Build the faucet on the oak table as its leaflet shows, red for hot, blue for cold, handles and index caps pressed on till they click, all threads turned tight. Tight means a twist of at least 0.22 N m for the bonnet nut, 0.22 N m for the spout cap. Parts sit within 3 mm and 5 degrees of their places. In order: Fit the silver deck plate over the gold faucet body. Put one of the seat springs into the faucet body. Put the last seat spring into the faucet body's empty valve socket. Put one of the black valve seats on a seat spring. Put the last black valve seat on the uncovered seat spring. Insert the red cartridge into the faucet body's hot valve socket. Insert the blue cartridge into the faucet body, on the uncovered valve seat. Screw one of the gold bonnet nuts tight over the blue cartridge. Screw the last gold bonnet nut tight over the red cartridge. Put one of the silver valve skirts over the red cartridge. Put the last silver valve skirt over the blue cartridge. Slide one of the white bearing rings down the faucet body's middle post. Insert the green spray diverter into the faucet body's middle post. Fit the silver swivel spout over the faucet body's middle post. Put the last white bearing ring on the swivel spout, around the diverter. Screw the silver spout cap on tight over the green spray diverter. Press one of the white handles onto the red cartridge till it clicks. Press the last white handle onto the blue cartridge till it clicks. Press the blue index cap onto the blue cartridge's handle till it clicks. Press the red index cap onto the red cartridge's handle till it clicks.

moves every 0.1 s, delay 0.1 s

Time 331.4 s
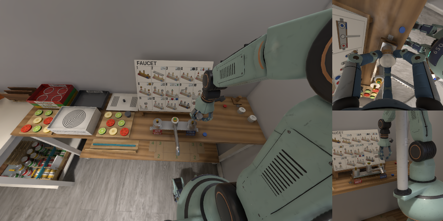C556 R536632330501600501480501402032t500477646i520511646m478513646e543510267

R454495496499487501500
R453501495500486501500
R455504494500486501500
R460505495500488501500i485492493
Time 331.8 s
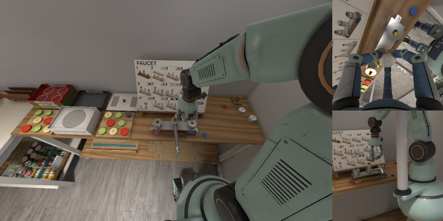C556 R516629327502600501500501400032t500477646i520511646m478513646e538510266

R470505497500491501500
R481503498500494501500
R492502499t500509496i487494494m514493494
R498501500t500507498i490495496m512494496
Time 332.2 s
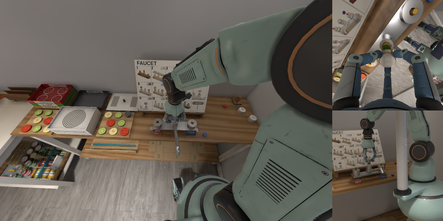C556 R502631325501600501515501401032t500477646i520511646m478513646e534511269

hold
Rm512494495
R501499501
R506500504502500502500
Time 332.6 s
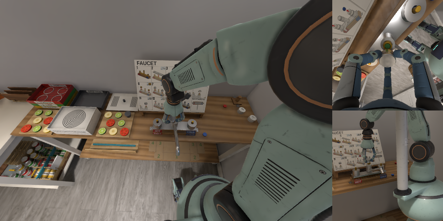C556 R502632325501600501515501401033t500476646i521512646m477513646e534511269

R511501507504500503500
R512501507505500503500
R509501505504500503500
R505504503
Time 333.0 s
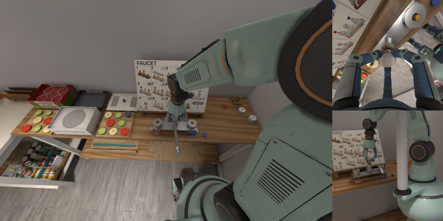C556 R505632328497600506515506401033t500476646i521512646m478513646e536510268

R502507501
R500508500
R500507500
R500505499
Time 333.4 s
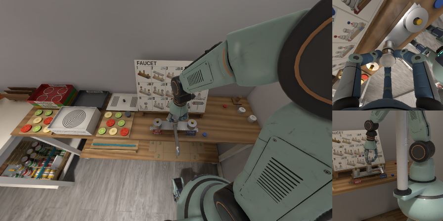C556 R506634329496600507515508401033t500476646i521511646m478513646e536511269

Rt500510496i488495495m513493495
Rt500511495i486495494m514493494
Rt500513495i485494494m515492494
hold
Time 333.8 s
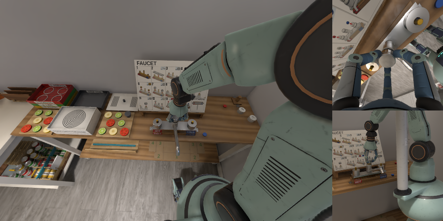C556 R506635329496600507515508401032t500476646i520510645m478513645e536511269

R499502499499500496500
R498501499499500494500
R498500500500500495500
R500499501t500507497i490495496m511494496
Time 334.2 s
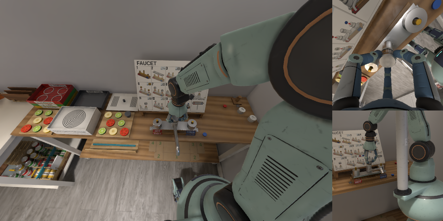C556 R506635328500600506515506401032t500477646i520512646m478513646e535511270

R500500501
R499500501m512493495
R498500500
R498500498
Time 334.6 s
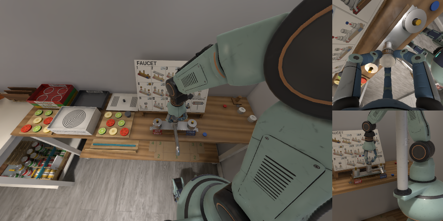C556 R506635329502600507515506401033t500477646i520512646m477514646e534512270

R499500498
R500500498t499509497i487495495m513492495
R501500498t499511496i485495494m514491494
R502500499t499512495i484494493m516491493
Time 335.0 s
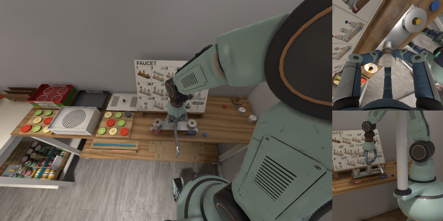C556 R506635328502600507515507401033t500476646i521511646m478513646e534511270

R502500500
R501501501t499510496i487495495m514493494
R500501502t499508497i490496496m511494495
R499500502m512494495
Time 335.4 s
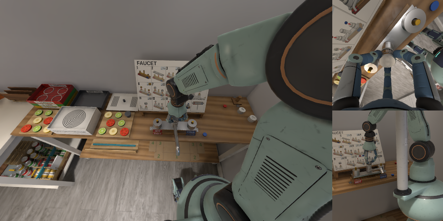C556 R506635328502600507515506401032t500477646i520512646m478513646e534511270

R498500501
R498500500
R499501499
R500502499t499508497i487494495m514492494
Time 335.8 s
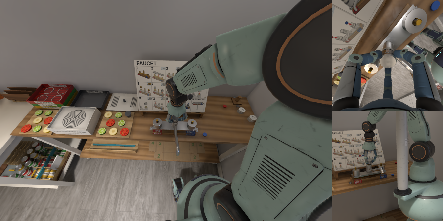C556 R506635329502600507515506401033t500477646i521512646m478514646e534512271

Rt499510496i486494494m515491493
Rt499511495i484493492m516490492
Rt499512495i484494493m515491493
Rt499512495
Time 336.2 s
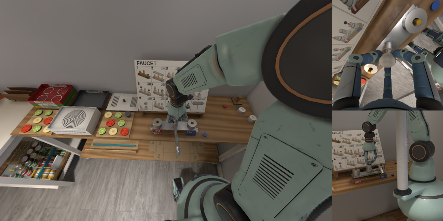C556 R506636329502600506515506401032t500476646i521511646m478513645e534512271

R500500499500502500500t499515493i481493491m518489491
R499501500499514500500t499519491i475489487m524486487
R499501500499528499500t499520490i474489486m525486486
R499501500499540499500t499520490
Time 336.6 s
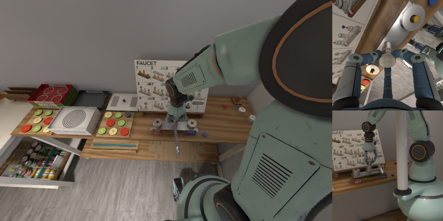C556 R506636329503600505501505400031t500477646i521511646m479513645e533512271

R498501500500549499500m525485486
R498501500500553499500m524485486
R498501501500553499500t499519491
R499501501500553499500
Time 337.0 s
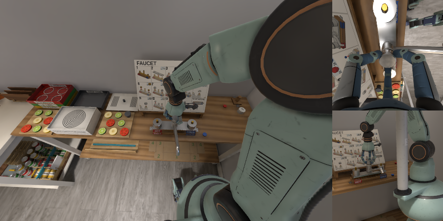C556 R506636328506600500435504424031t500477646i521510646m479513645e532513274

R499501501501554499500
R499501502501554499500
R499501502500554499500
R499501502500553499500
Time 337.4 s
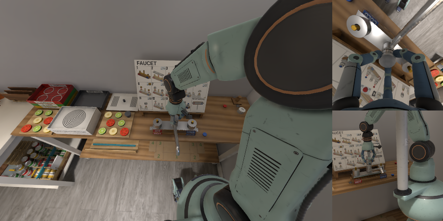C556 R506636329505600496400505495031t500477646i521510646m479513645e532514275

R500501502500553499500
R500501502500554499500
R500501502500554499500i473490486m523484487
R501501502500554499500
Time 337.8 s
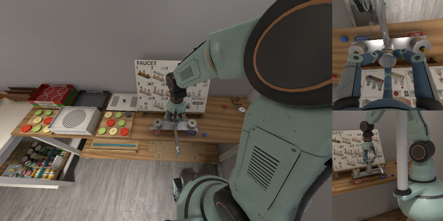C556 R506636328501600494426505568031t500477646i521510646m479513645e532514276

R501501502500554499500
R501501502500554500500
R502501501500553500500
R502501501499554499500
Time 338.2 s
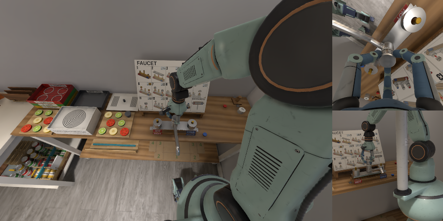C556 R506636329496600495497505600031t500477646i520510646m479512645e534514276

R502501501499554499500
R502501500500554500500
R502501500500555500500
R502501500500554499500
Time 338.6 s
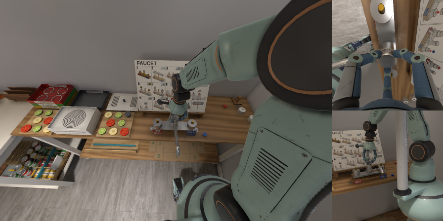C556 R506636329493600499571506571031t500477646i520510646m478512645e535513274

R501501499500553499500t499521490i474491486
R501501499500554500500
R501501499500554500500
R501501499500553500500
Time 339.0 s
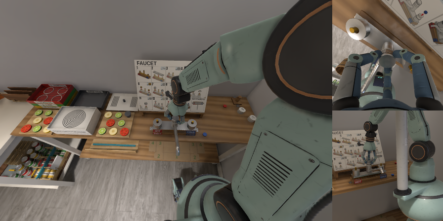C556 R506636329495600504600505499031t500477646i520511645m478512645e535512272

R500501498500552500500
R500501498500545500500
R500501499500535500500
R499501499500520500500
